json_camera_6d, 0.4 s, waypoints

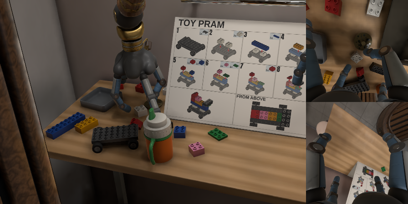R 414 -27 991, 10 87 48, -78 -23 58, 195, tips 0 -110 179, 109 0 179, 0 109 179, -109 0 179. L -38 3 1410, 10 87 48, 91 -28 31, 61, tips 0 40 179, 146 0 157, 0 -41 179, -143 0 160. Base. Camera 716, -10 -87 -48
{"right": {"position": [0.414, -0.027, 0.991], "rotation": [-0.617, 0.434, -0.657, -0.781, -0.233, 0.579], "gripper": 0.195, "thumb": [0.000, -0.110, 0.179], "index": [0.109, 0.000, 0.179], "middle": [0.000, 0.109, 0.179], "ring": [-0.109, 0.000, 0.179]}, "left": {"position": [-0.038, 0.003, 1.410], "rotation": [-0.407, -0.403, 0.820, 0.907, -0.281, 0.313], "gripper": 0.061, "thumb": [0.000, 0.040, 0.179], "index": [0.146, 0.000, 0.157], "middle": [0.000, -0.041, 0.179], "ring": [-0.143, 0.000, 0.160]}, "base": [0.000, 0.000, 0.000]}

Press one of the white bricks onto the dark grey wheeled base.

{"right": {"position": [0.413, -0.027, 0.991], "rotation": [-0.616, 0.434, -0.657, -0.781, -0.232, 0.580], "gripper": 0.195, "thumb": [0.000, -0.110, 0.179], "index": [0.109, 0.000, 0.179], "middle": [0.000, 0.109, 0.179], "ring": [-0.109, 0.000, 0.179]}, "left": {"position": [-0.037, 0.014, 1.416], "rotation": [-0.407, -0.403, 0.819, 0.907, -0.284, 0.311], "gripper": 0.026, "thumb": [0.000, 0.020, 0.179], "index": [0.146, 0.000, 0.157], "middle": [0.000, -0.021, 0.179], "ring": [-0.146, 0.000, 0.158]}, "base": [-0.001, 0.000, 0.000]}
